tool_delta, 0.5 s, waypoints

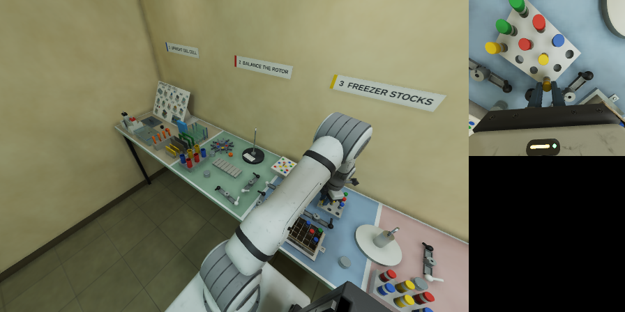R 439 738 490, 0 100 0, 11 0 -99, 17. Base. Camera 1580, 0 67 74, 100 0 0

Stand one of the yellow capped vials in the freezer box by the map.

R499501444500500500495 B500500500
